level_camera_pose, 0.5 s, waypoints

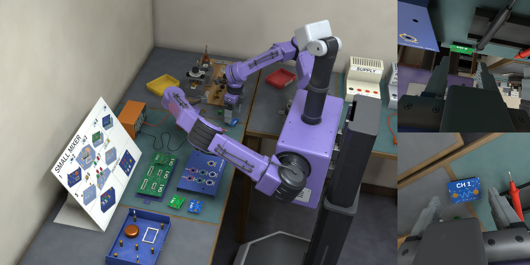R 173 1204 1568, 0 100 0, -48 0 -88, 77. L 75 1174 1395, 70 70 -18, 24 1 97, 45. Base. Camera 1246, 2 64 77, 100 -3 0
R543801642500600500452500412077 L519793599570570482524501597045 B500500500

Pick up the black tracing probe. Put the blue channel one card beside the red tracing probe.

L520793606574565482523500597045
